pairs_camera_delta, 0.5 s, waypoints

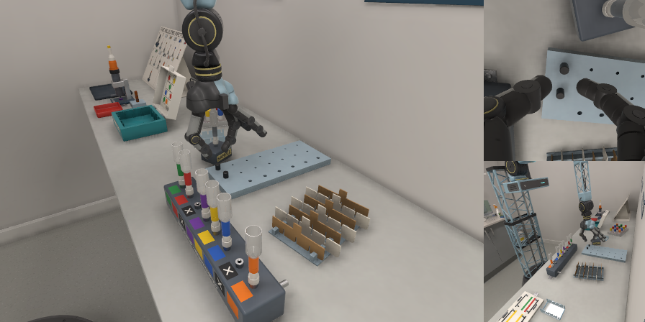R -64 -35 762, 5 86 51, 82 -33 47, 28, tips 0 -27 176, 30 122 159, 0 25 178, -30 125 157. Base. Camera 434, -2 -87 -50

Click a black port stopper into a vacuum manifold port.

position x=+0 y=+14 z=+10 rotation rx=+0.2 ry=+0.2 rz=-0.5 grip=-1 thumb thumb_x=+0 thumb_y=+0 thumb_z=+0 index index_x=+0 index_y=+2 index_z=-2 middle middle_x=+0 middle_y=+0 middle_z=+0 ring ring_x=+0 ring_y=+1 ring_z=+0 | base forward=+0 left=+0 turn_left=+0.0
